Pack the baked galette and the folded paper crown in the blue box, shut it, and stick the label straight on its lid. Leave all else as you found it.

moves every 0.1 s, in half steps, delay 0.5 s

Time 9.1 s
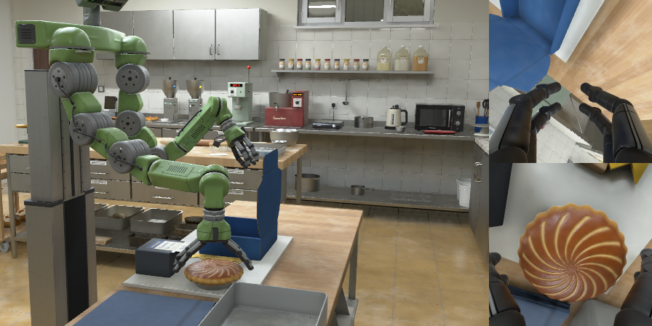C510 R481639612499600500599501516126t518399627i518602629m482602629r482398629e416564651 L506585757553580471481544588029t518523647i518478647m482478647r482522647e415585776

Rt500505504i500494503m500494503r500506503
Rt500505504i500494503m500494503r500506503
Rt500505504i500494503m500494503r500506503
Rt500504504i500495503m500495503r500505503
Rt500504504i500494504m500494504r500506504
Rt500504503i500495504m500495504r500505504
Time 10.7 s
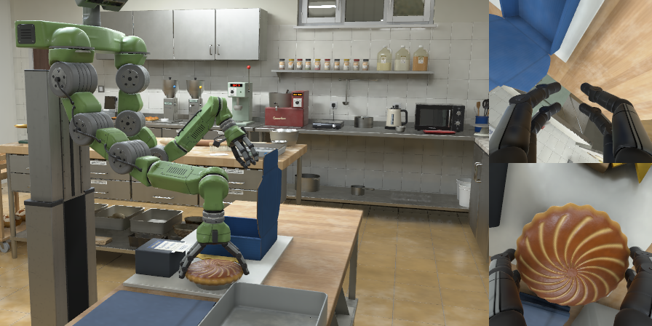C510 R481640612499600500599501516126t518414639i518591636m482591636r482413640e416565652 L506585757553580471481544588029t518523647i518478647m482478647r482522647e415585776

Rt500510504i500484507m500484507
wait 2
R498498501
R498492501
R498478501500498500500
R498462501500496500500e498498501
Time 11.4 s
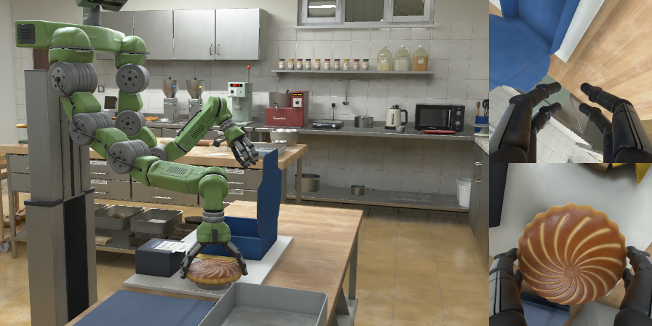C510 R481640612500600499599500516126t518419642i518585639m482585639r482418642e416565652 L506585757553580471481544588029t518523647i518478647m482478647r482522647e415585776

R499442503500494500500e498496501
R499428509500494500500
R500422522500492500500
R498428538500488500500
R499442556500486500500
R499456574501488502500
R501474594501488502500
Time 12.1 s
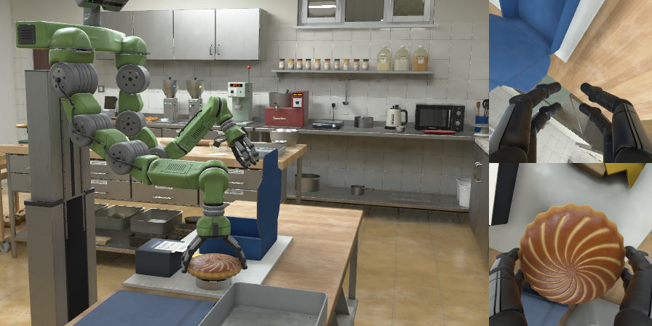C510 R481634612499600500598501519126t518420642i518584639m482584639r482420642e415565652 L507585757553580471481544588029t518523647i518478647m482478647r482522647e415586776

R500488608503488501500
R500496614503486501500
R503496611500486500500
R507500609500486500500
R513502609502488499500
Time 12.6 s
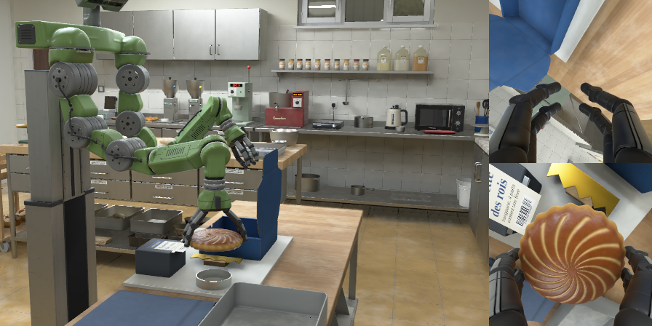C510 R481619621500600499596500527126t518421642i518584639m482584639r482420643e412564658 L506585757553580471481544588029t518523647i518478647m482478647r482522647e415586776

R520506604503488501500e514504535 Le502498499
R524506600503488501500t500507503r500514505
R529506596502486499500
R531508595502486499500
R530508591500488500500
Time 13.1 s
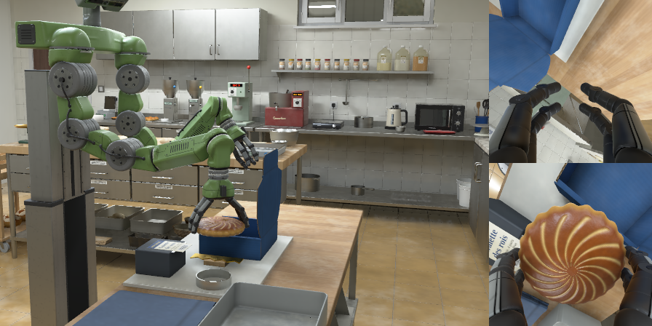C510 R483617651500600499592500539126t518421642i518584639m482584639r482420643e409566670 L506585757553580471481544588029t518523647i518478647m482478647r482522647e415586776

R528506586500490500500
R524504572501490497500
R519502559501492497500
R512502541501494497500
R508498525502496499500
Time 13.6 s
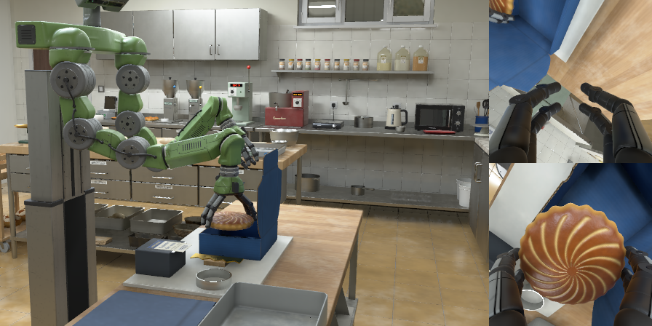C510 R490620676499600499587501549126t518421643i518584639m482584639r482420643e414565679 L507585757553580471481544588029t518523647i518478647m482478647r482522647e415585776

R502498510
hold
R497496499501500497500
hold
hold
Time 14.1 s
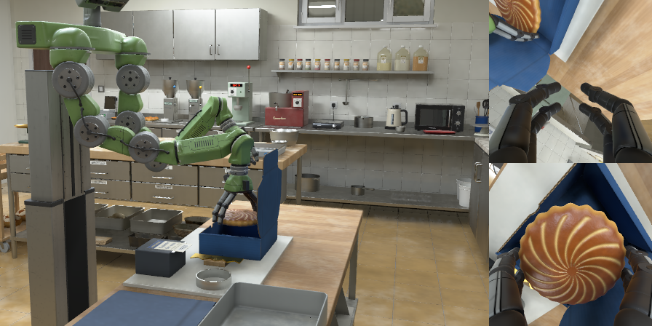C510 R497622693499600499583501555126t518421643i518584639m482584639r482420643e420562687 L507585758553580471481544588029t518523647i518478647m482478647r482522647e415585776

hold
hold
hold
R495496498
hold
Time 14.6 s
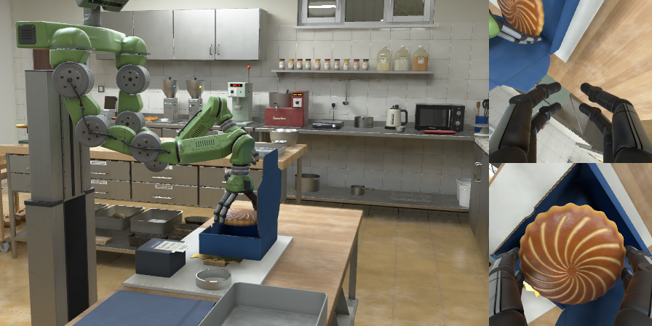C510 R498622696500600500582500557126t518421643i518584639m482584639r482420643e421562687 L507585757553580471481544588029t518523647i518478647m482478647r482522647e415585776

hold
R497496499
hold
R499500498
R499508498
R500522496
R500538496t501507503r500512505
R501550497
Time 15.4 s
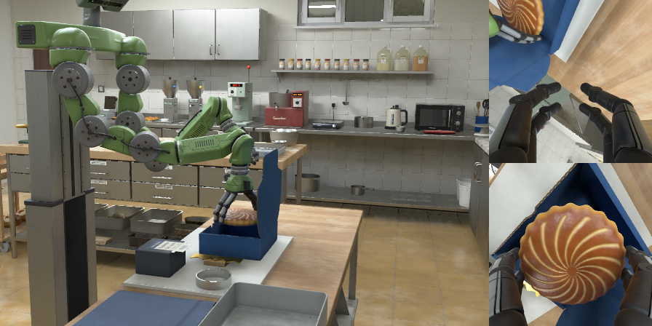C510 R497622695500600500582500557126t518421643i518584639m482584639r482420643e420562687 L506585757553580471481544588029t518523647i518478647m482478647r482522647e415585776

R499556498
R497558499
R497552499
R498540501
R496528500
